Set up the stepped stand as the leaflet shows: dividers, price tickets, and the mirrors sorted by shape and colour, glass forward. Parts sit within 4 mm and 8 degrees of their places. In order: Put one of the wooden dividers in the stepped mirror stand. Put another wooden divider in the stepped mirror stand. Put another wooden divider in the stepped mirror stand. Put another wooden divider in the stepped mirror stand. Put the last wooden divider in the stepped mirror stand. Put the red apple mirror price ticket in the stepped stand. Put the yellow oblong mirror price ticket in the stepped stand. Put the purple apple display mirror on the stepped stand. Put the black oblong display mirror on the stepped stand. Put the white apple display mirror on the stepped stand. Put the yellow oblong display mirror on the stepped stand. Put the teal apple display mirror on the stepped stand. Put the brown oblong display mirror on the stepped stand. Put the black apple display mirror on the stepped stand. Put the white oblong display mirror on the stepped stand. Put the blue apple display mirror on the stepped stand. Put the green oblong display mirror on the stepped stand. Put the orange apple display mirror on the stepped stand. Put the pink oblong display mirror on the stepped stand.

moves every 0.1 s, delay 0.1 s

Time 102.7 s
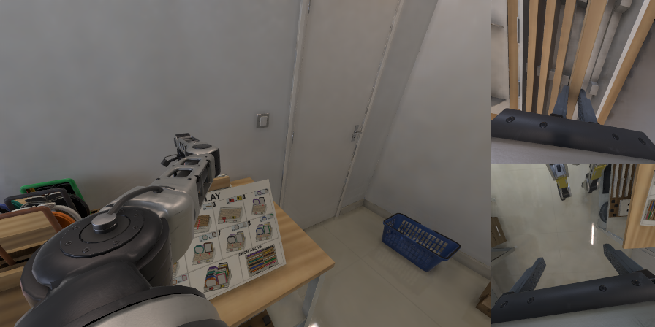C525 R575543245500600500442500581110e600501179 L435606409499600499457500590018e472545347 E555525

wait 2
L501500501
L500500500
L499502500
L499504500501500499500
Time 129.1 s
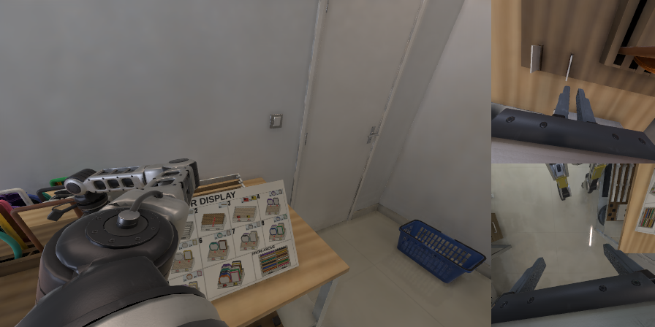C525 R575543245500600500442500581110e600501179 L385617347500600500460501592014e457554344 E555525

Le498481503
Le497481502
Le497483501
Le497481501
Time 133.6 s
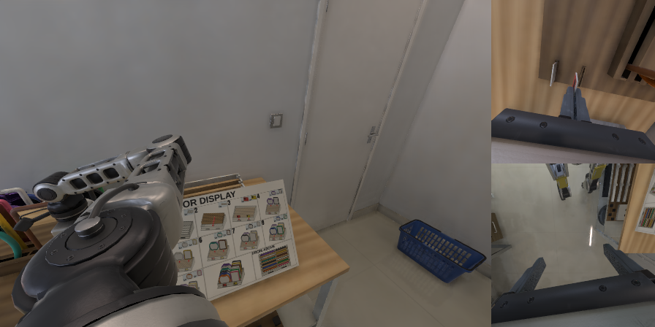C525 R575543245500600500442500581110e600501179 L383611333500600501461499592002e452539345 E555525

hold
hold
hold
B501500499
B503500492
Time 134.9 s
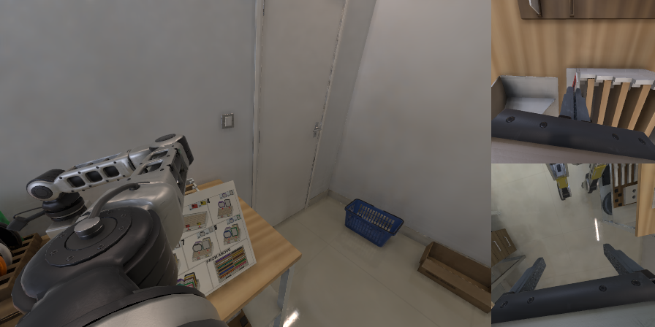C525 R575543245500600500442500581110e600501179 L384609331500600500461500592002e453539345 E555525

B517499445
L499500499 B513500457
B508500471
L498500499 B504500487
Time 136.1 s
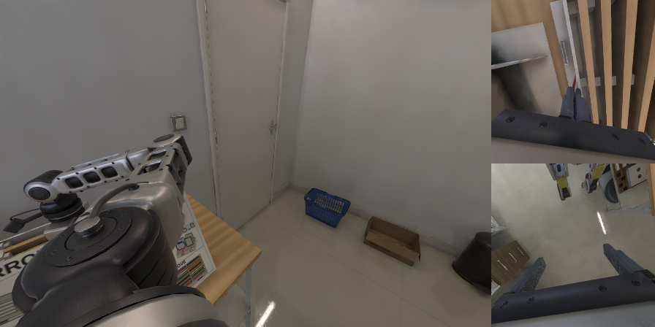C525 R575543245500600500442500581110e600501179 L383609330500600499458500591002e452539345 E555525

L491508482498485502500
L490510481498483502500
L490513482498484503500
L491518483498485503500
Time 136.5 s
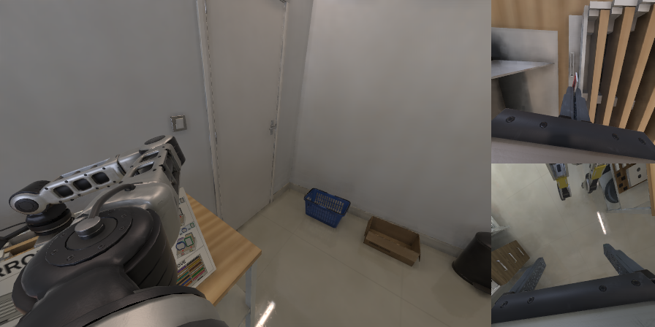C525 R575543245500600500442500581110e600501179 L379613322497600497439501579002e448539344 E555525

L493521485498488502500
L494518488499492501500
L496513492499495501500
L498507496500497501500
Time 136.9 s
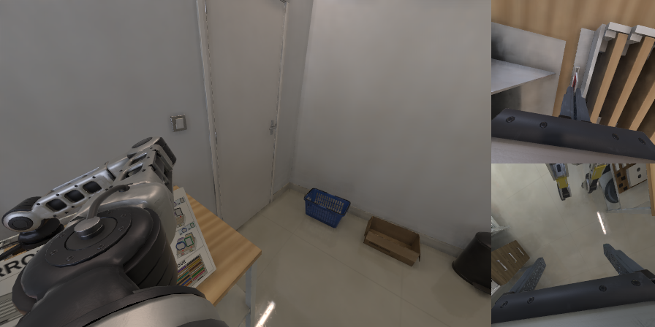C525 R575543245500600500442500581110e600501179 L376621316495600494427501568002e443540342 E555525

hold
hold
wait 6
L499500500
hold
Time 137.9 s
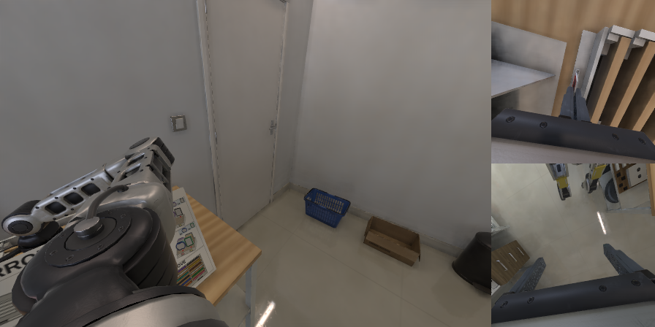C525 R575543245500600500442500581110e600501179 L376622316495600494426500567002e442540341 E555525

hold
L500500499
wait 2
Le499497500
Re500500500 Le497491499
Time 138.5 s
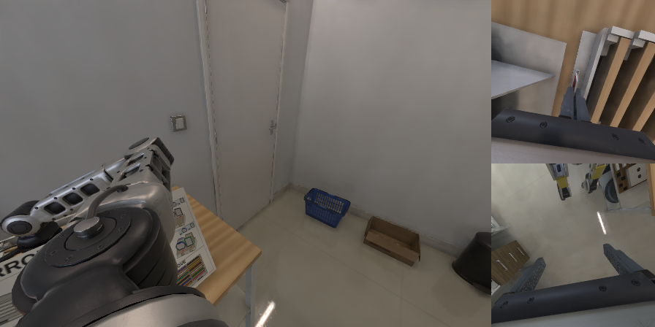C525 R575543245500600500442500581110e600501179 L376622315495600494426500567002e441540341 E555525

Le496487497
Le495489497
L500500500e495489497
Le495490497
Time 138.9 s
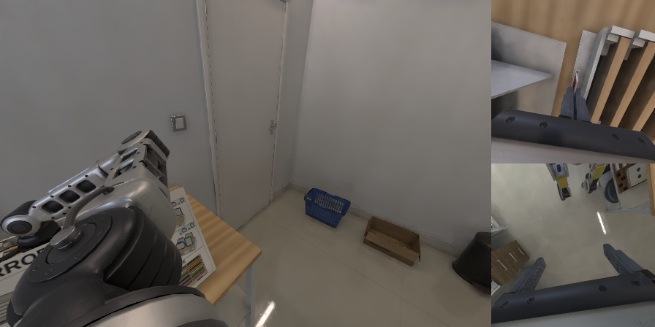C525 R575543245500600500442500581110e600501179 L376622315495600494426500567002e440535340 E555525

Le496489497
Le496490497
Le494491496
L500500500e495490496
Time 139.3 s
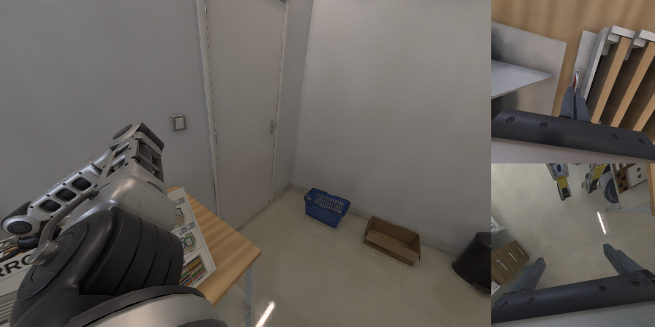C525 R575543245500600500442500581110e600501179 L376623315495600494426500567002e437531339 E555525

Le495490496
Le495491496
Le494490495
Le493490494
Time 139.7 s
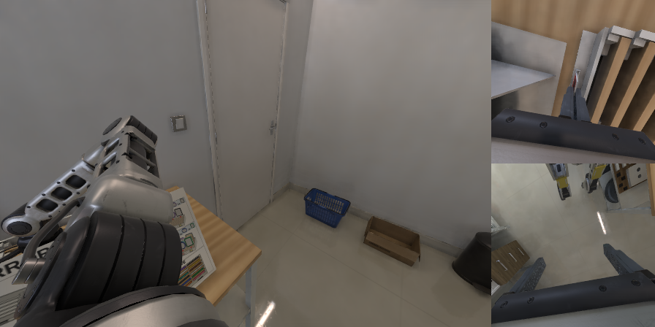C525 R575543245500600500442500581110e600501179 L376623315495600494426500567002e435527337 E555525

Le494489494
Le494490494
Le493489493
Le493490493
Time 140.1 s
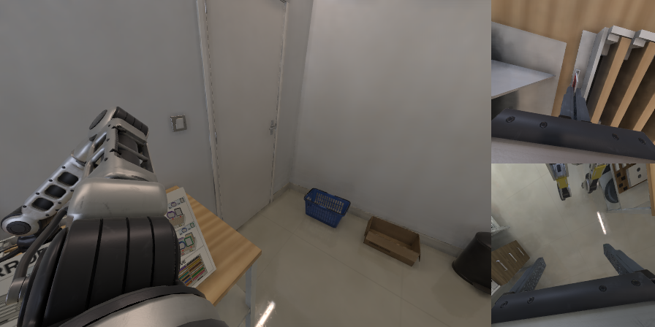C525 R575543245500600500442500581110e600501179 L376622315495600494426500567002e433523335 E555525

Le494490493
Le495492494
hold
hold
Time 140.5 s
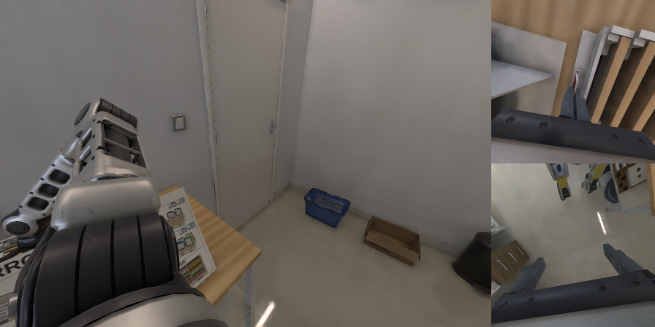C525 R575543245500600500442500581110e600501179 L376622315495600494426500567002e430519332 E555525

L498507502
L497513504e499515504
L498514503e500517505
L499510501
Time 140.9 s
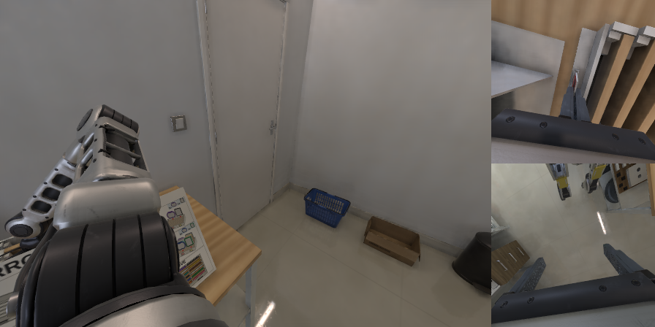C525 R575543245500600500442500581110e600501179 L375626316495600494426500567002e429522332 E555525

L500507500500501500500
L500505500
Le502504502
L501501501
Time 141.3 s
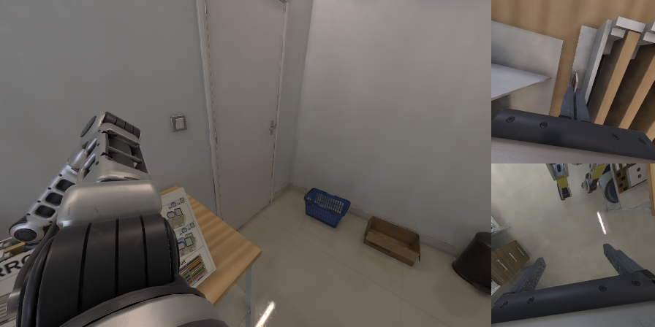C525 R575543245500600500442500581110e600501179 L375629316495600494426500568002e429525333 E555525

L501502500503499497500e500510502
L499504499506500494500
L499506499
L499506499
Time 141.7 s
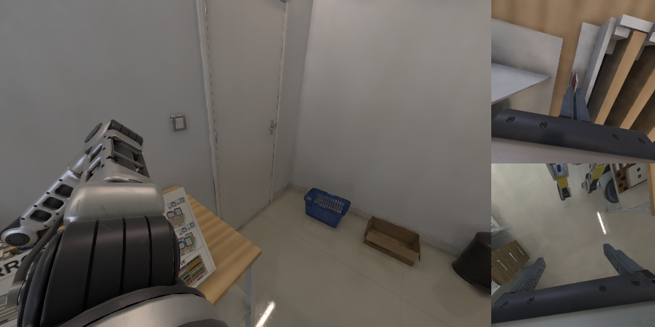C525 R575543245500600500442500581110e600501179 L375630316500600499426500567002e429529333 E555525

L500504500
hold
hold
hold
L500501499500499500512
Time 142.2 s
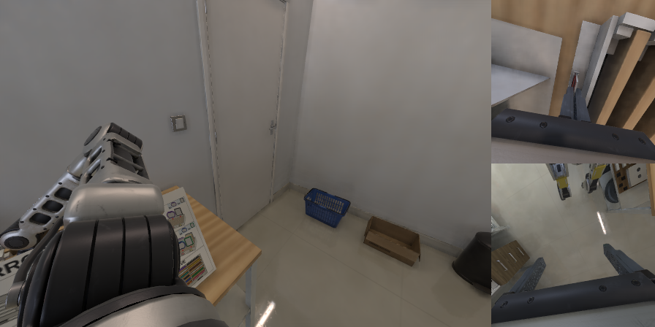C525 R575543245500600500442500581110e600501179 L375631316500600500426500568002e428531333 E555525

hold
hold
L500500500
hold
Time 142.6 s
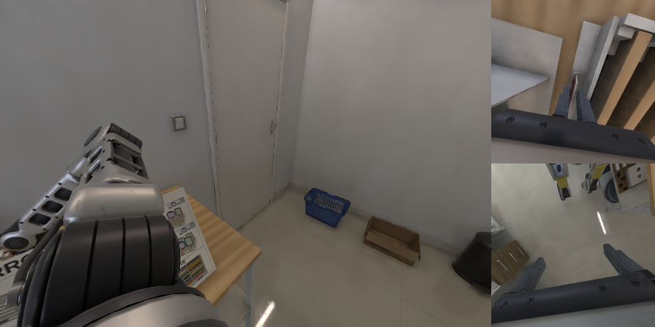C525 R575543245500600500442500581110e600501179 L375631316500600500426500567014e428531333 E555525

hold
hold
hold
L500500500
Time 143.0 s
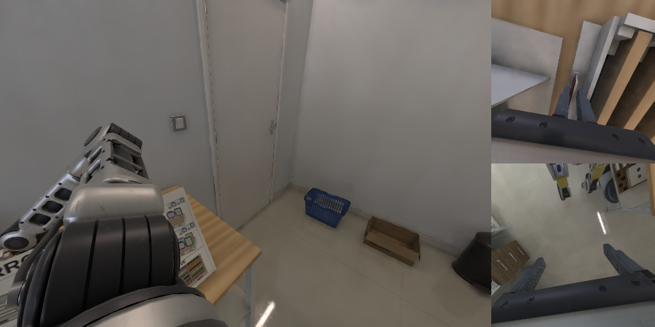C525 R575543245500600500442500581110e600501179 L375631316500600500426500567014e428531333 E555525

hold
hold
L500493500e504500503
L500483500e508496505
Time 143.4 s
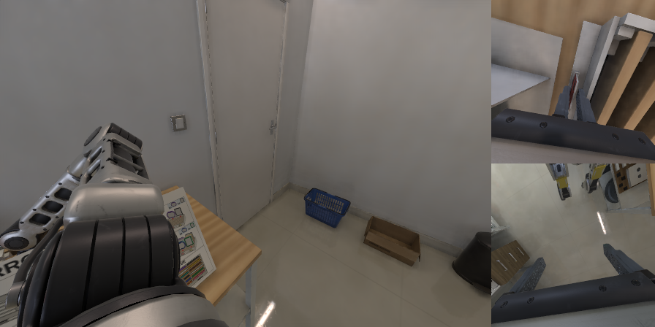C525 R575543245500600500442500581110e600501179 L375631316500600500426500567014e428531333 E555525

L502476502
L505474506
L510477512
L516483518
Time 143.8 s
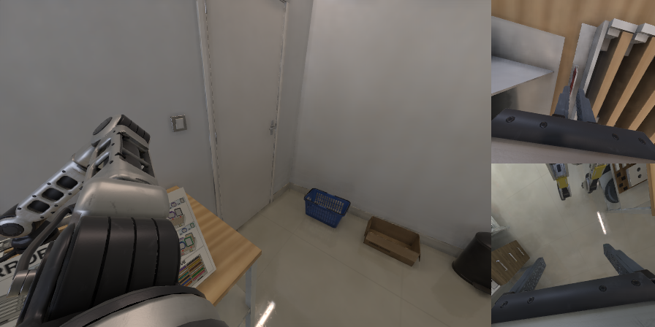C525 R575543245500600500442500581110e600501179 L376621318500600500426500567014e432527335 E555525

L518489519
L515492516
L509496510
hold
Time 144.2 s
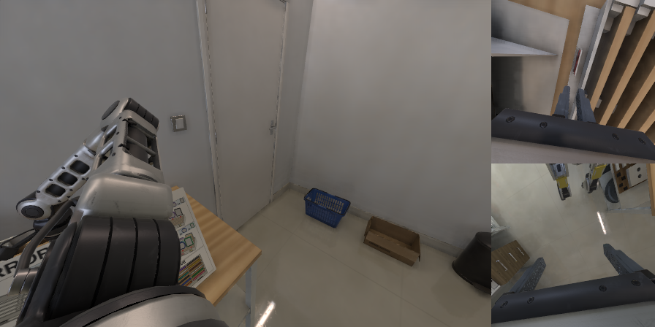C525 R575543245500600500442500581110e600501179 L383616325500600500426500567014e439518337 E555525

hold
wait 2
B499500502
B497500510
B492500523
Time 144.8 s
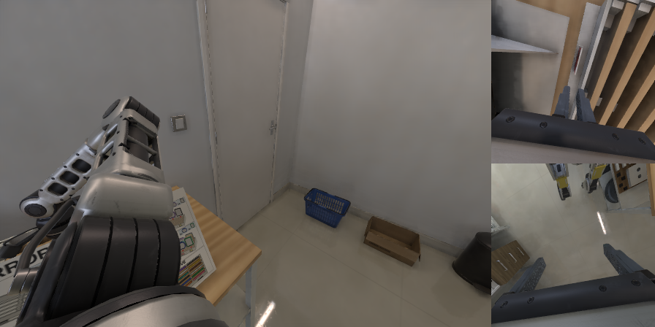C525 R575543245500600500442500581110e600501179 L383616325500600500426500567014e439518337 E555525

L499500499 B488500536
B484499548
L499500499 B481499558
R500500501 B478499567
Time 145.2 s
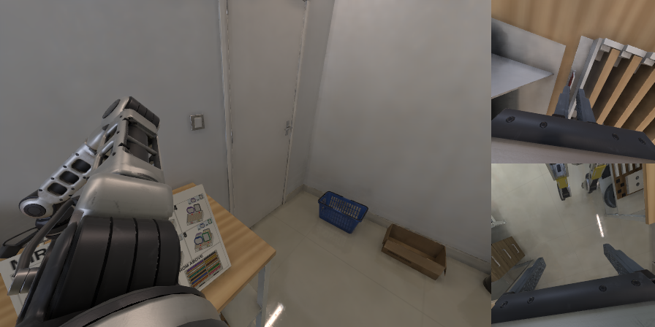C525 R575543245500600500442500581110e600501179 L383616325500600500426500567014e439518337 E555525

L499500499 B476498572
B475498575
B474498576
L500500500 B475499575
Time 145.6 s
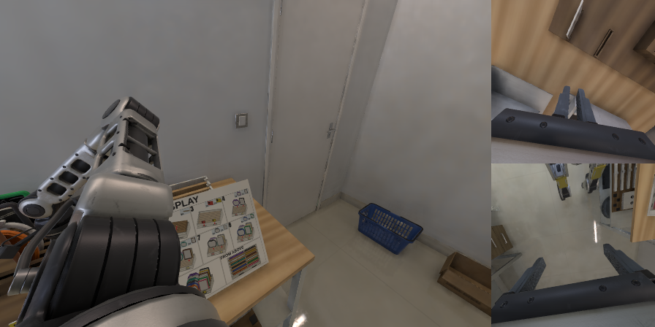C525 R575543246500600500442500581110e600501179 L383616325500600500426500567014e439518337 E555525

B477499570
B479499563
B482498554
R500500499 L501499500 B486499544
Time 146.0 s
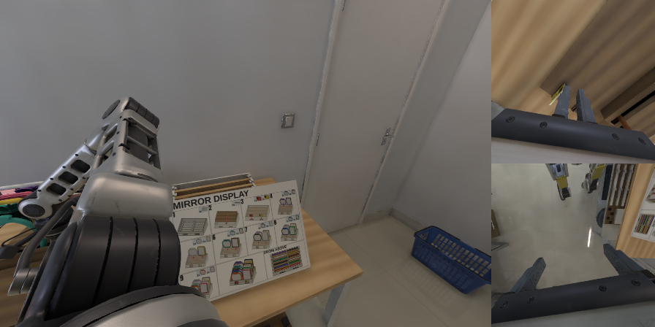C525 R575543246500600500442500581110e600501179 L383617325500600500426500567014e439518337 E555525

B490500532
L501500501 B494500519
R501500500 L501500501
L502500501
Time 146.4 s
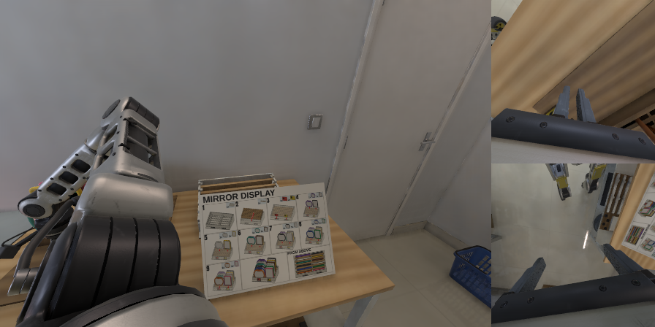C525 R575543245500600500442500581110e600501179 L383617325500600500426500567014e439518337 E555525

hold
hold
L499500500
hold
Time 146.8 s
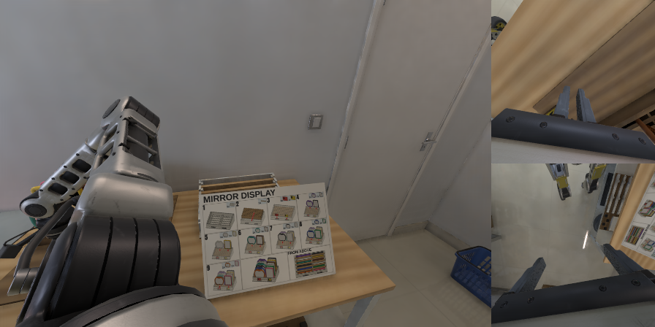C525 R575543245500600500442500581110e600501179 L383617325500600500426500567014e439518337 E555525

hold
hold
L509501504500504500500
L519501509500508500500
L527501513500513500500
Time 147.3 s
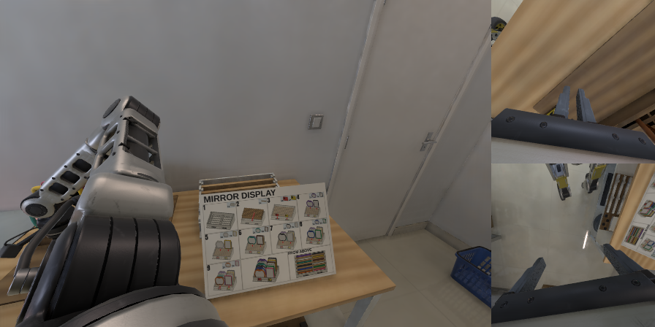C525 R575543245500600500442500581110e600501179 L384617326500600500427500568014e440517337 E555525

L530502515500516500500
L531502515500518500500
L530502515500518499500
L530502515500518499500
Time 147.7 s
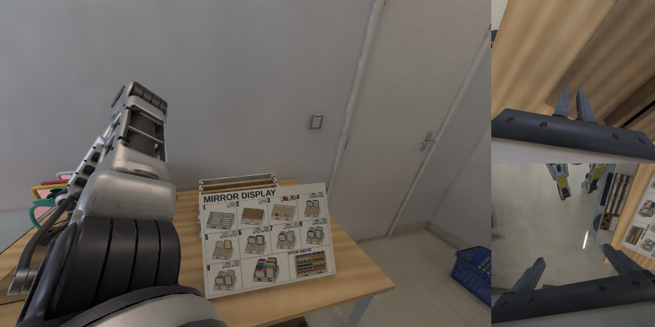C525 R575543245500600500442500581110e600501179 L396617332499600500444500583014e446510337 E555525

L530502515500518500500
L528502514500516500500
L525501512500513500500
L520501509500509500500
